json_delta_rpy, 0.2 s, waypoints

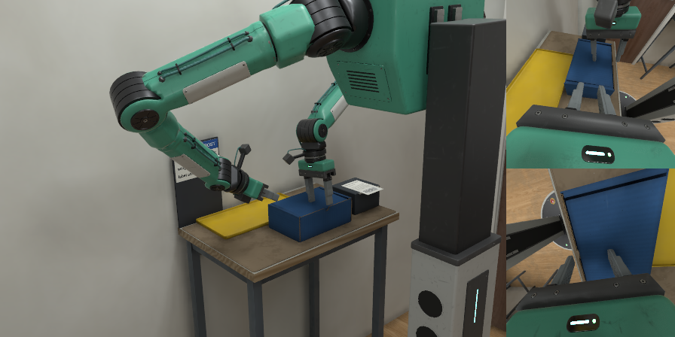R 332 -1 97, -16 0 -99, 99 1 -16, 66. L 372 156 142, 3 -85 -52, -100 -1 -4, 28. Base. Camera -746 1044 699, 76 -57 -32, -61 -79 -4

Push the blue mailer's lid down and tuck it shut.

{"right": {"position": {"x": -0.6, "y": -3.7, "z": 15.3}, "rotation": {"roll": 0.2, "pitch": -0.9, "yaw": 0.5}, "grip": 0.23}, "left": {"position": {"x": 0.2, "y": 0.1, "z": -0.1}}}
